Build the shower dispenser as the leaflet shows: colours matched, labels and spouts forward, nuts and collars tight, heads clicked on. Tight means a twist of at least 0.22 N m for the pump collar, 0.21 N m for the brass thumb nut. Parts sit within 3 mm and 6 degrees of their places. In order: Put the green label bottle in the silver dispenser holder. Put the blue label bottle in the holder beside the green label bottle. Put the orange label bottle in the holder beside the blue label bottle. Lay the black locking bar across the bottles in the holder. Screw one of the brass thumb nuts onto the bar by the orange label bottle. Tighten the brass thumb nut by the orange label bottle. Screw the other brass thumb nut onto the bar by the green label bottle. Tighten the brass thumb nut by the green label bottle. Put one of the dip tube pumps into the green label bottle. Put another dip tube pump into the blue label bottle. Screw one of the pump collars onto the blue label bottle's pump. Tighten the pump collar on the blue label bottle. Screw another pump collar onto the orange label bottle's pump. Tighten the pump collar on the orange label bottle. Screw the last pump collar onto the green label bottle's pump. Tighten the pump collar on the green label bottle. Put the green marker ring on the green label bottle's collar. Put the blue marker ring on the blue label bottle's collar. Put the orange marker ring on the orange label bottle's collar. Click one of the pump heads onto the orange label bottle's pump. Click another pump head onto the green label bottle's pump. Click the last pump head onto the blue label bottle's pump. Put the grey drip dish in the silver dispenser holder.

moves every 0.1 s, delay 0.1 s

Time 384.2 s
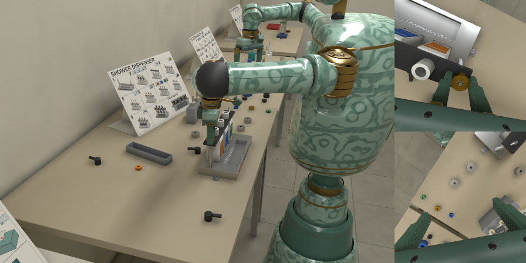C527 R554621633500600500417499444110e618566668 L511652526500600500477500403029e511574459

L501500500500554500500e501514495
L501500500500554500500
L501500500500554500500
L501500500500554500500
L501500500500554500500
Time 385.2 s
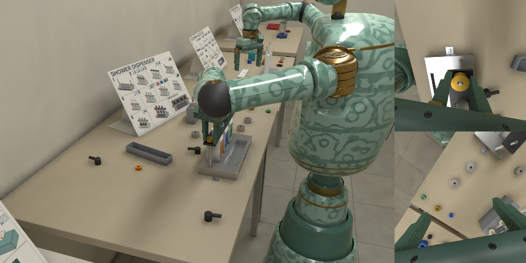C527 R554621633500600500417499444110e618566668 L511652526500600500422500562029e512585455

L501500500500554500500
L501500500500554500500
L501500500500554500500
L501500500500553500500
L501500500500554500500
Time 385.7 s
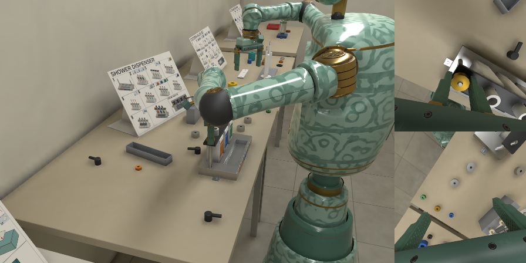C527 R554621633500600499417499444110e618566668 L511652526500600500510500599029e513590455

L501500500500554500500
L501500500500551500500
L501500500500539500500
L501500500500526500500
L501500500500519500500
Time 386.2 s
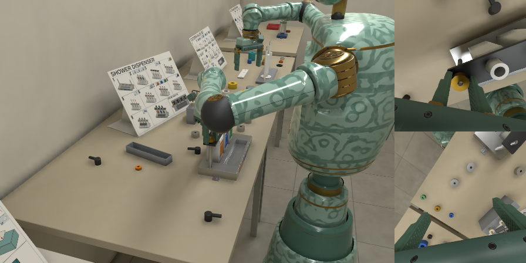C527 R554621633500600500417499444110e618566668 L511652526500600500582500557029e514594455

L501500500500517500500
L501500500500513500500
L501500500500509500500
L501500500501507500500
L501500500501506500500
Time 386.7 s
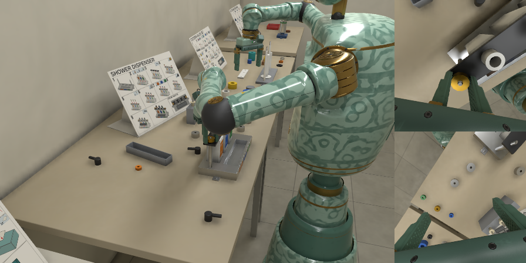C527 R554621633500600500417499444110e618566668 L511652526499600500593501536029e515596455

L501500500500505500500
L501500500500506500500
L501499500500511500500
L501499500500515500500
L501499500500517500500
